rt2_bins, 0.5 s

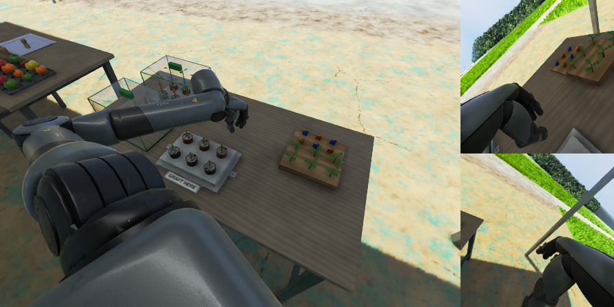R 514 -304 1319, 0 0 -100, 100 0 0, 96, tips 17 -13 122, 29 106 123, 6 107 125, -18 107 121. L 456 477 940, -1 0 -100, -99 -12 1, 22, tips 17 -27 124, 25 -65 125, 6 -65 125, -13 -40 67. Base. Head 52 50. Camera 98 60 1445, 40 50 -77, 78 -62 0

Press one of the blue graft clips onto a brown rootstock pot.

0 128 128 128 128 128 128 0 128 128 128 128 128 128 128 128 128 128 128 128 208 87 114 127 127 151 228 128 124 127 128 130 127 128 130 127 128 128 126 128 128 128 128 128
